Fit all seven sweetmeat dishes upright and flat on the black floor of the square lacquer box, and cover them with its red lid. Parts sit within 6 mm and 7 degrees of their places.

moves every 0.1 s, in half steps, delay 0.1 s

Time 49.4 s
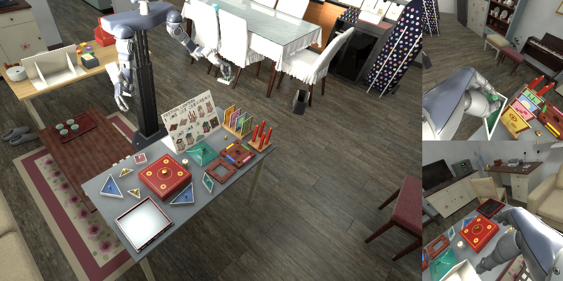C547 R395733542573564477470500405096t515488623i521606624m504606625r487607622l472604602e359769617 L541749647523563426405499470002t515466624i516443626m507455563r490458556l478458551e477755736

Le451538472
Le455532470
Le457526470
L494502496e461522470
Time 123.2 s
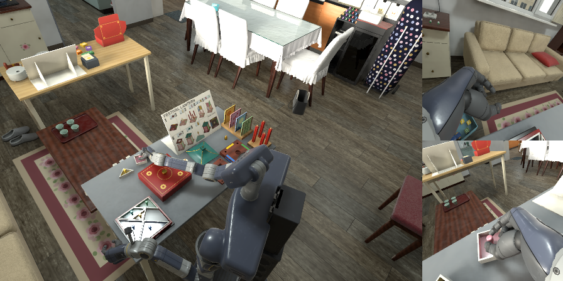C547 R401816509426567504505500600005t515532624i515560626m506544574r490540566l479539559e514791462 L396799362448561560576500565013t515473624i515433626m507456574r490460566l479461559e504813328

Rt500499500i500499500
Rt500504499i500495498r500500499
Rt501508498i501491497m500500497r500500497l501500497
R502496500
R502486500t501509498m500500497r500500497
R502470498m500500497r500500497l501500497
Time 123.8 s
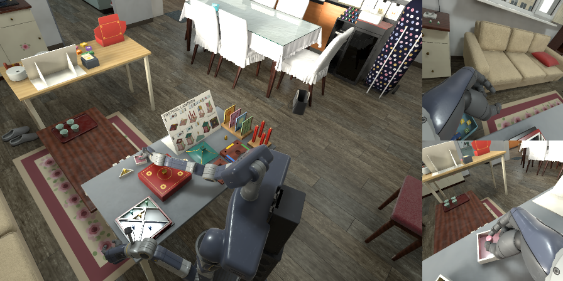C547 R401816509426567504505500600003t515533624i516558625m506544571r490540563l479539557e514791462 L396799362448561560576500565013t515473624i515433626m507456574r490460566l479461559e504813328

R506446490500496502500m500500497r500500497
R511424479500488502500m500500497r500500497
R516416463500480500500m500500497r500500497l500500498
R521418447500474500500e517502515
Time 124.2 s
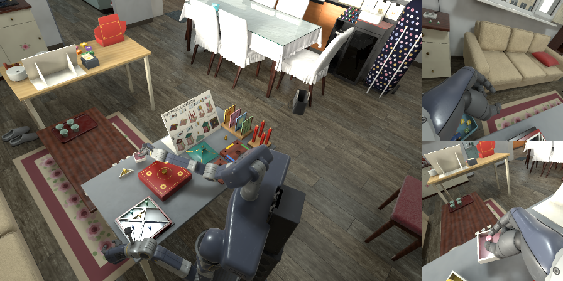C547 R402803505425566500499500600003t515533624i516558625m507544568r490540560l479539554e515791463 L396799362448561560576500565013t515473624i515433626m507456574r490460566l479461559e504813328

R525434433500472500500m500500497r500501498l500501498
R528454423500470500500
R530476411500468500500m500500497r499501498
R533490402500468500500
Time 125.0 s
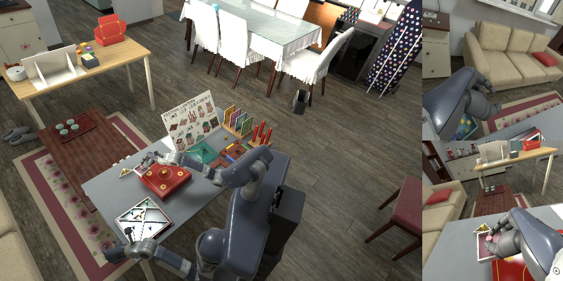C547 R415790467433566467456499590004t515533624i516558625m507545563r490541557l479541551e527800460 L396799362448561560576500565013t515473624i515433626m507456574r490460566l479461559e505813328

R533500400500468500500
R533500398500468500500
R533498398500468500500
R533500400500468500500
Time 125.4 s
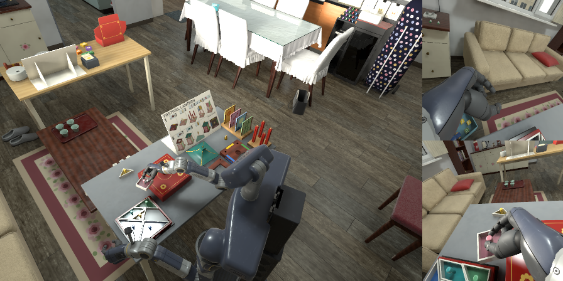C547 R423790444442566452436499577004t515533624i516558625m507545563r490543556l478542551e532804456 L396799362448561560576500565013t515473624i515433626m507456574r490460566l479461559e504813328

R533502400500470500500
R533510404500470500500
R531524407500470500500e521510485
R526538421500474500500
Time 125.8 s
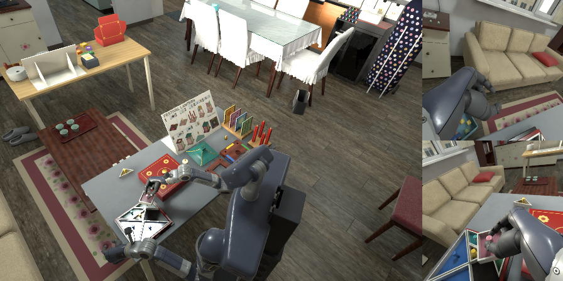C547 R430792422455567441420499560004t515533624i516558625m507545563r490543556l478542551e535807452 L396799362448561560576500565013t515473624i515433626m507456574r490460566l479461559e504813328

R519554447500482500500
R512558469498488500500
R507544486
R502528496
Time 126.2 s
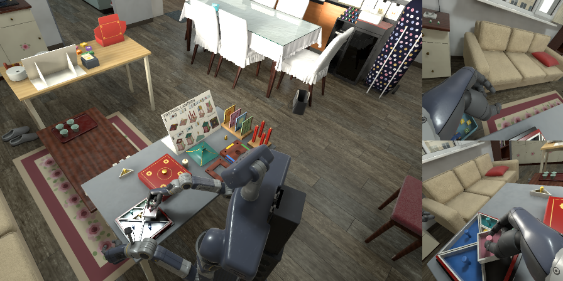C547 R434803411462566435413499550004t515533624i516558625m507545563r490543556l478542551e542810447 L396799362448561560576500565013t515473624i515433626m507456574r490460566l479461559e505813328

R502512500
hold
hold
R502500502500496500500
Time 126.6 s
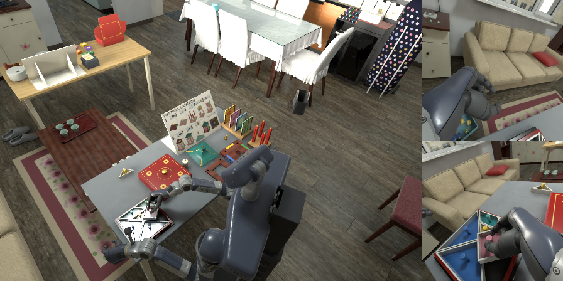C547 R434806411462566435413499550004t515533624i516558625m507545563r490543556l478542551e545811445 L396799362448561560576500565013t515473624i515433626m507456574r490460566l479461559e505813328

R502504504500494498500
R502506504500496498500
R502506500
R502508498
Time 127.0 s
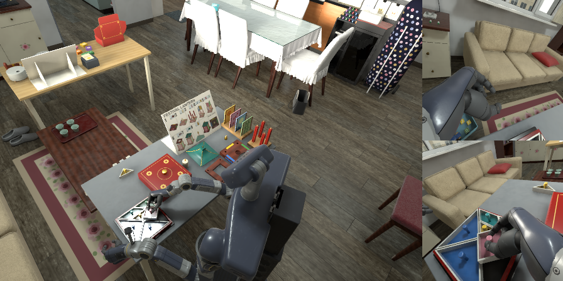C547 R434807412465567434412500547004t515533624i516558625m507545563r490543556l478542551e544810446 L396799362448561560576500565013t515473624i515433626m507456574r490460566l479461559e505813328

R502510498
R502508500
hold
hold
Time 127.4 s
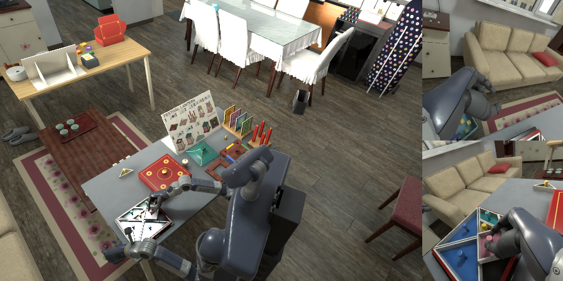C547 R434809412465567434412500547004t515533624i516558625m507545563r490543556l478542551e545811445 L396799362448561560576500565013t515473624i515433626m507456574r490460566l479461559e505813328

hold
R502508500
R502518500
R502518502
R500512502
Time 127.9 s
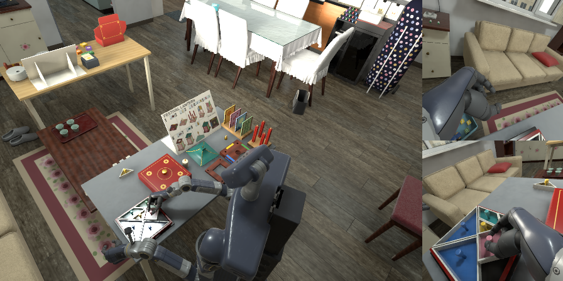C547 R434811412465567434412500547004t515533624i516558625m507545563r490543556l478542551e546811444 L396799362448561560576500565013t515473624i515433626m507456574r490460566l479461559e505813328

R500508502
hold
R502500500
hold
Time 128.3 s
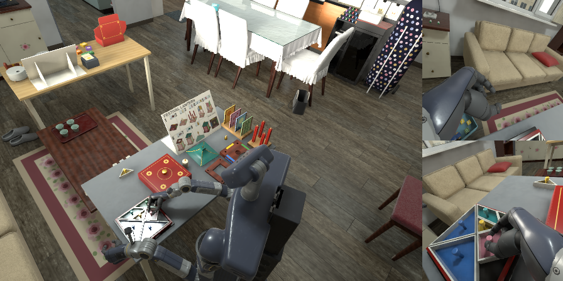C547 R434813412465567434412500547004t515533624i516558625m507545563r490543556l478542551e547811443 L396799362448561560576500565013t515473624i515433626m507456574r490460566l479461559e505813328

hold
Rt501504499i501496499
Rt501500500i500499500
Rt500498500i500502500
Rt500497500i500503500
Rt500496500i500504500
Rt500495500i499507500m500500502r500499502l500499501
Rt500497500m500498507r500497503l501497503
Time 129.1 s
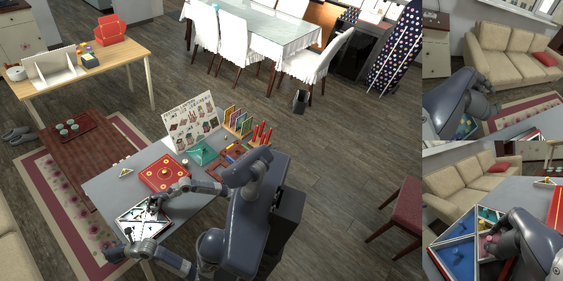C547 R434813412465567434412500547009t515529625i516562626m507545563r490543556l478542551e547811443 L396799362448561560576500565013t515473624i515433626m507456574r490460566l479461559e505813328

Rm500499505r500498506l500499504
Ri500501500m500499507r500499504l500499503
Rm499500505l500499506
Rm499500505r500501504
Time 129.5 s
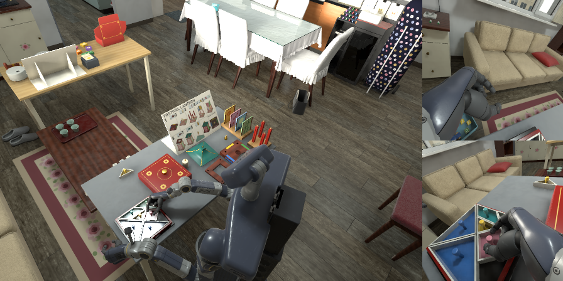C547 R434813412465567434412500547013t515527624i515567626m507544570r490540561l478540555e547811443 L396799362448561560576500565013t515473624i515433626m507456574r490460566l479461559e505813328

hold
hold
R500488504m500500501r500500502
R496478510500502500500r500499501
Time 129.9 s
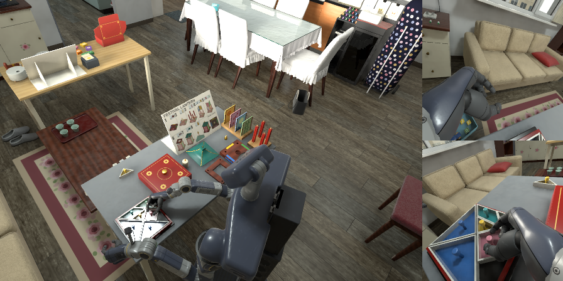C547 R434813412465567434412500547014t515527624i515567626m506544574r490541565l478539559e547811443 L396799362448561560576500565013t515473624i515433626m507456574r490460566l479461559e505813328

R483468527500510500500
R470464547500520500500
R457472564500528500500
R448484575500532500500e460484530
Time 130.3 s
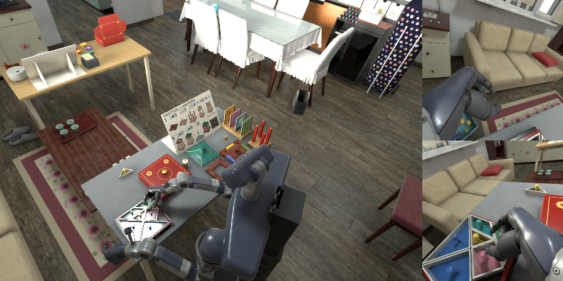C547 R428807420458567438417500556013t515527624i515567626m506544574r490540566l478539559e542810447 L396799362448561560576500565013t515473624i515433626m507456574r490460566l479461559e505813328

R444492581500532502500
R444496585500534502500
R444498583500534500500
R442498581500534500500
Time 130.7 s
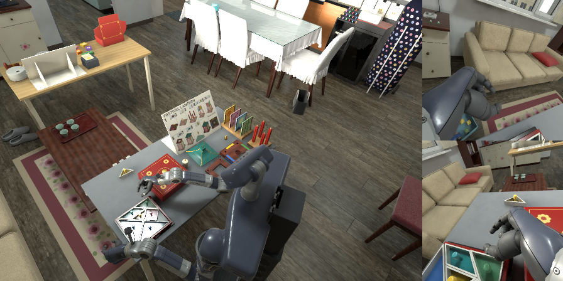C547 R415805438444566450434501575013t515527624i515567626m506544574r490540566l478539559e533806452 L396799362448561560576500565013t515473624i515433626m507456574r490460566l479461559e504813328

R442498583502534500500
R442500583502534500500e447468515
R442500583500536500500e445462513
R442498583500536500500e442460507
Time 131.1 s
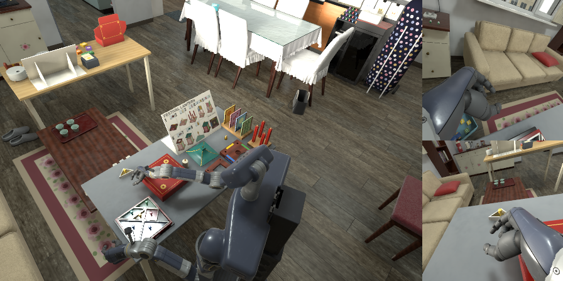C547 R401805457434567466454501589013t515527624i515567626m506544574r490540566l478539559e523800456 L396799362448561560576500565013t515473624i515433626m507456574r490460566l479461559e504813328

R442500581502534500500e438454503
R442504579502534500500e438448501
R451512568500530500500
R463518554500524500500
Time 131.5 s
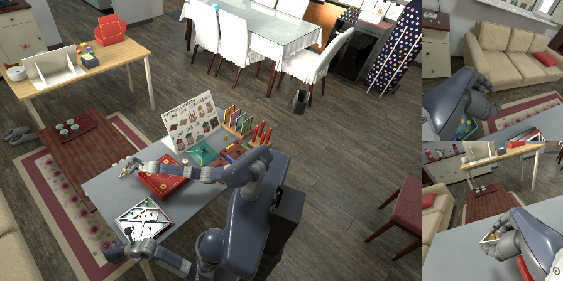C547 R387806475427567483478501598013t515527624i515567626m506544574r490540566l478539559e509790457 L396799362448561560576500565013t515473624i515433626m507456574r490460566l479461559e505813328

R478520533502514500500
R493516514502506500500
R500510504
hold
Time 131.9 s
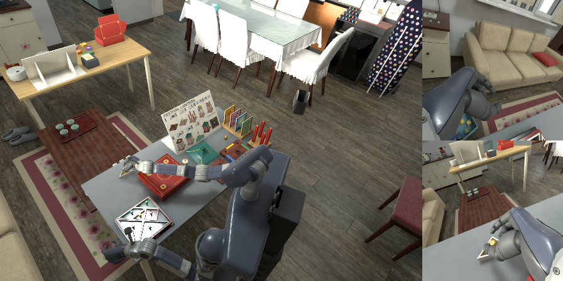C547 R383810482426567490487500599013t515527624i515567626m506544574r490540566l478539559e503784455 L396799362448561560576500565013t515473624i515433626m507456574r490460566l479461559e505813328

hold
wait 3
R504500500
hold
hold
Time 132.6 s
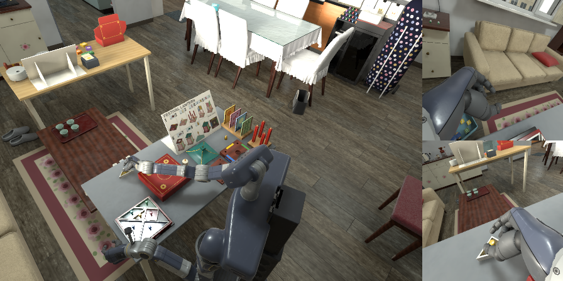C547 R383811482426567490487500599013t515527624i515567626m506544574r490540566l478539559e502784455 L396799362448561560576500565013t515473624i515433626m507456574r490460566l479461559e505813328

hold
R504504500500502502500
R504512500
R504518498
R504520498t500505500i500495500
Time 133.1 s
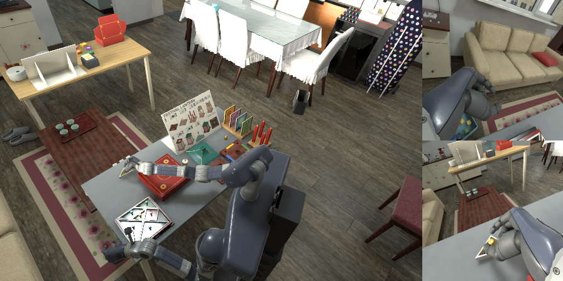C547 R383812482426566491488500599013t515527624i515567626m506544574r490540566l478539559e503784455 L396799362448561560576500565013t515473624i515433626m507456574r490460566l479461559e505813328

R504516500i500494500
R502510500t500505500i500494500
Rt500505500i501493500
Rt500504500i501493500
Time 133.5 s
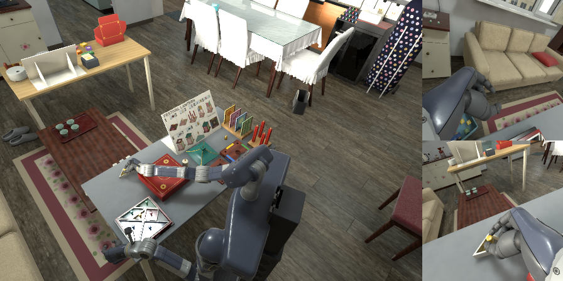C547 R383816482426566491488500599006t515532624i516561626m506544574r490540566l478539559e503785454 L396799362448561560576500565013t515473624i515433626m507456574r490460566l479461559e505813328

Rt500505500
Rt500504499i500495498
Rt500508497i501491496m500500497r500500498l501501498
Rt501509497r500500497l501501497
Rt501511497i502489497m500500497
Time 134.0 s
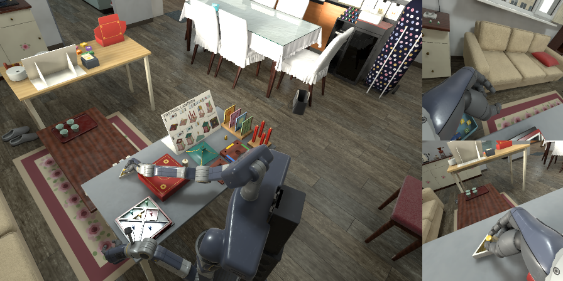C547 R383816482426566491488500599003t515533625i516558626m506544574r490540565l478539559e503785454 L396799362448561560576500565013t515473624i515433626m507456574r490460566l479461559e505813328

R502490498m500500497r500500497l501501498
R506480496500498500500m500500497r500500497l501501498
R513466489500492500500
R521456479500484500500m500500497r500500497l500500498
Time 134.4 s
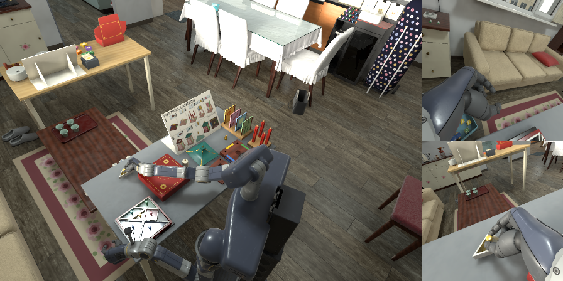C547 R383814481426566490487500599003t515533625i516558626m506544570r490540562l479540556e503785455 L396799362448561560576500565013t515473624i515433626m507456574r490460566l479461559e505813328

R532448470500474500500
R538444462500466500500m500500497r500501497l500500498
R540442458500464500500e537516528
R540440456500462500500m500500497r500501498l500501498
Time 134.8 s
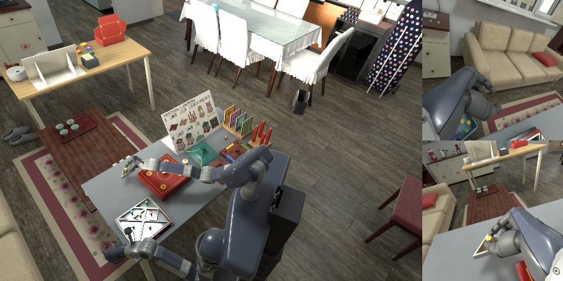C547 R388805476428566480473500596003t515533625i516558626m506544567r490540559l479540554e511791458 L396799362448561560576500565013t515473624i515433626m507456574r490460566l479461559e505813328

R540442454500462500500
R540442454500462500500
R542448452500462500500m500501498r499501499l500501499
R545458448500462500500
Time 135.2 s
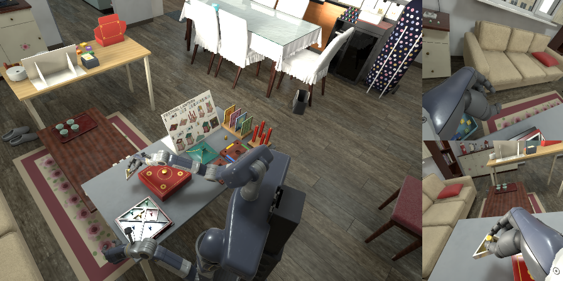C547 R398791464437567459445500584003t515533625i516558626m506544564r490541557l478541552e516792463 L396799362448561560576500565013t515473624i515433626m507456574r490460566l479461559e505813328

R547476444498464500500
R549488442498464500500
R551496438500462500500e526510507
R553498437500462500500
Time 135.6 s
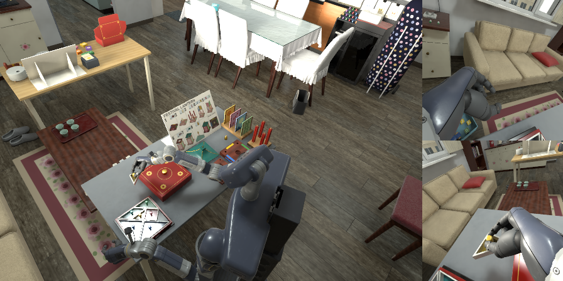C547 R409785452451566444425500566003t515533625i516558626m506545563r490542556l478542551e521794465 L396799362448561560576500565013t515473624i515433626m507456574r490460566l479461559e504813328

R553500437500462498500
R553500437500462498500
R553504439498464500500
R551508438498464500500
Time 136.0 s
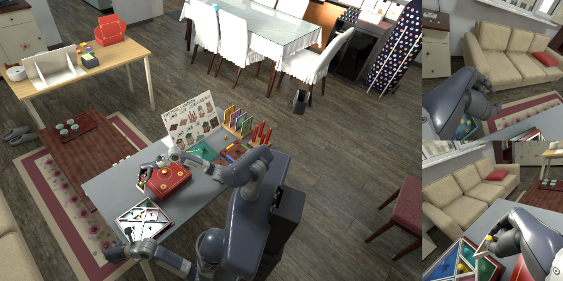C547 R419785440466567434411500545003t515533625i516558626m506545563r490542556l478542551e526797465 L396799362448561560576500565013t515473624i515433626m507456574r490460566l479461559e505813328

R547520440500462500500
R545530444500462500500
R545540446500464498500
R545542446500464500500e514512493
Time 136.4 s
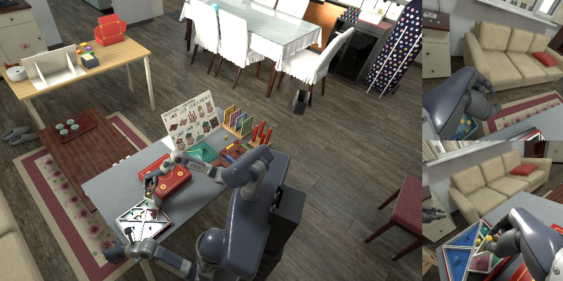C547 R432790425488567427401500516003t515533625i516558626m506545563r490542556l478542551e529800463 L396799362448561560576500565013t515473624i515433626m507456574r490460566l479461559e505813328

R543544444500464500500e512510493
R543544446500464500500t502511497r500501499
R538542454500468500500
R530538463500476500500
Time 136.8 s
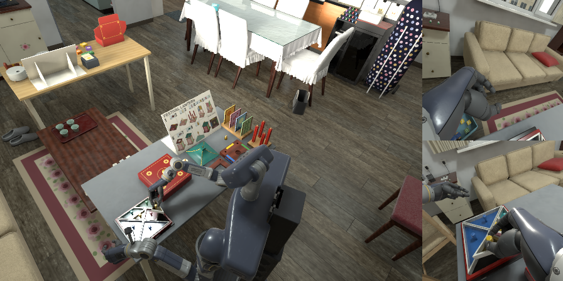C547 R442799413508567426401500489003t515533625i516558626m506545563r490542556l478542551e533802460 L396799362448561560576500565013t515473624i515433626m507456574r490460566l479461559e504813328

R519526477500486500500
R511516489500492498500
R504506496
hold
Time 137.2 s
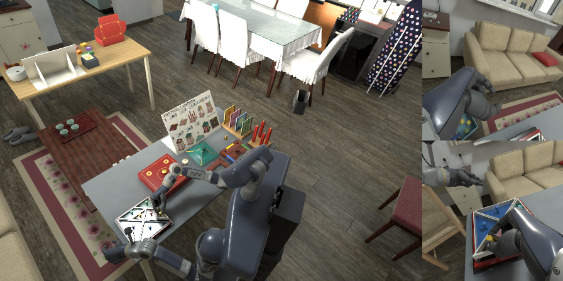C547 R447806407518567428403500476003t515533625i516558626m506545563r490543556l478542551e534804458 L396799362448561560576500565013t515473624i515433626m507456574r490460566l479461559e504813328

R502500500
hold
R502498500
R502492500
R502484500500500502500
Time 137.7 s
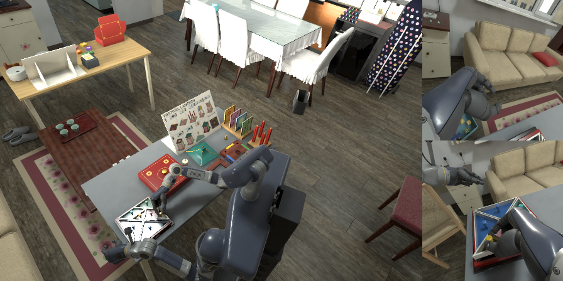C547 R447806407518567428403500476003t515533625i516558626m506545563r490543556l478542551e534804458 L396799362448561560576500565013t515473624i515433626m507456574r490460566l479461559e504813328

R504476500500502506500
R506472500501506510500
R508478500503510516500
R512484501505512522500
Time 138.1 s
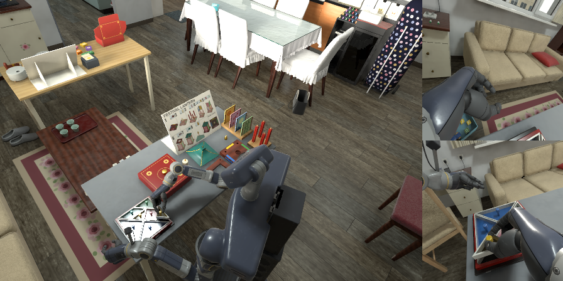C547 R447802407514568428403497478003t515533625i516558626m506545563r490543556l478542551e534804458 L396799362448561560576500565013t515473624i515433626m507456574r490460566l479461559e504813328

R514496499507514526500
R512506499507514526500
R510512501507512522500
R508516500507510520500
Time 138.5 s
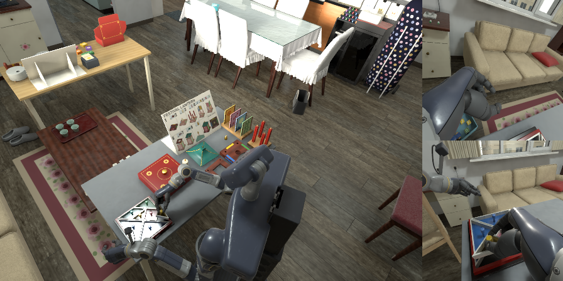C547 R448801408494572431403479487003t515533625i516558626m506545563r490543556l478542551e544809450 L396799362448561560576500565013t515473624i515433626m507456574r490460566l479461559e504813328

R506514500503508514500
R504510498502504506500
hold
hold
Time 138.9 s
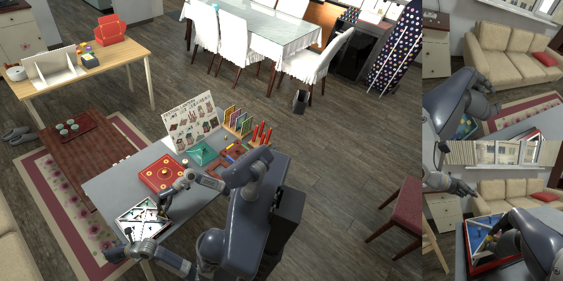C547 R449804408483573434405470492003t515533625i516558626m506545563r490543556l478542551e551812442 L396799362448561560576500565013t515473624i515433626m507456574r490460566l479461559e504813328

R502500500
hold
R502498500
R502494500502500500500
R502492500
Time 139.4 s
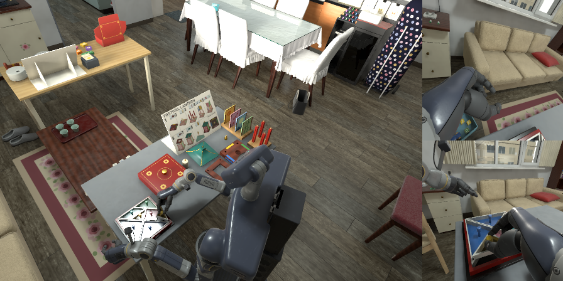C547 R449804408483573434405470492003t515533625i516558626m506545563r490543556l478542551e551812442 L396799362448561560576500565013t515473624i515433626m507456574r490460566l479461559e504813328

R504494500504498498500
R504496500506496496500t503511497
hold
hold
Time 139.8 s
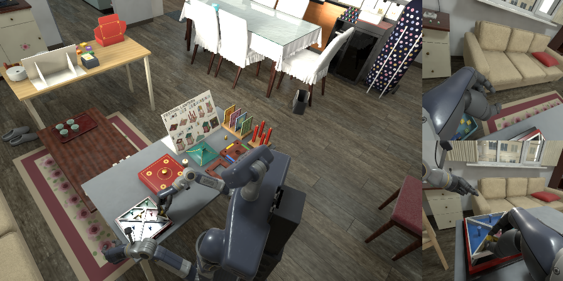C547 R449803408485575436405472489003t516533625i516558626m506545563r490543555l478542551e549812444 L396799362448561560576500565013t515473624i515433626m507456574r490460566l479461559e504813328

hold
R502502500502496506500
R502504500503494512500
R502504502504496508500
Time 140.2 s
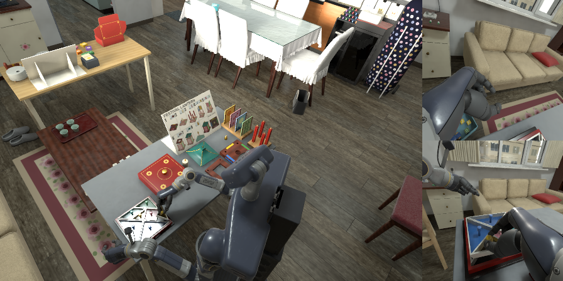C547 R449804408484576437406469487003t517533625i516558626m506545563r490543556l478542551e549812444 L396799362448561560576500565013t515473624i515433626m507456574r490460566l479461559e504813328

R502506500
R502512500t500511497
R504518500
R504520500
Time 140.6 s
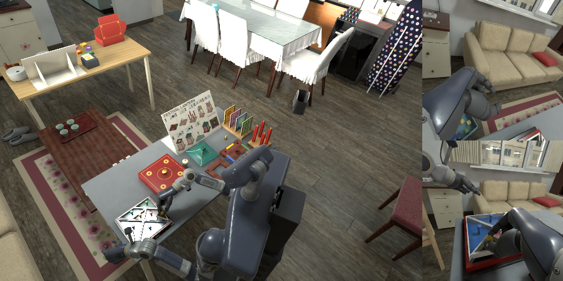C547 R449806408483576437407467485003t517533625i516558626m506545563r490543556l478542551e550812443 L396799362448561560576500565013t515473624i515433626m507456574r490460566l479461559e504813328

R502520500
R502514500
R502510500
R500508498
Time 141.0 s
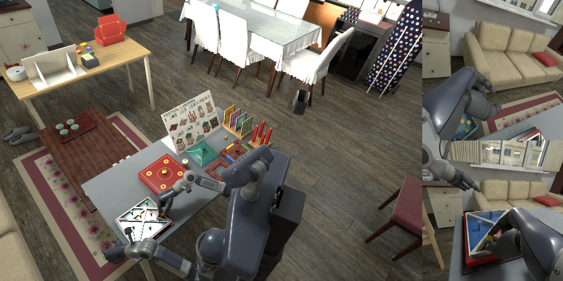C547 R449810408483576437407467485003t516533625i516557626m506545563r490543556l478542551e552812441 L396799362448561560576500565013t515473624i515433626m507456574r490460566l479461559e504813328

R500506498
R500506498500498500500
hold
hold
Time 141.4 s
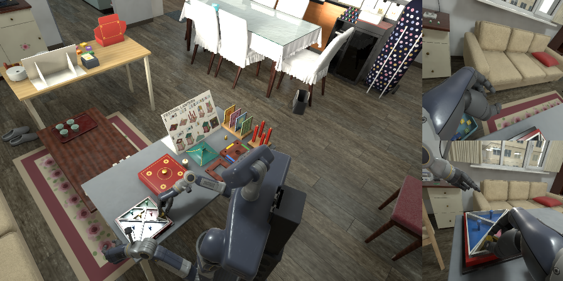C547 R449810409483576437407466485003t516533625i516557626m506545563r490543556l478542551e552812440 L396799362448561560576500565013t515473624i515433626m507456574r490460566l479461559e504813328

R496506500502498494500
R492506502502496490500
R490506501503496488500
R492506504503496488500
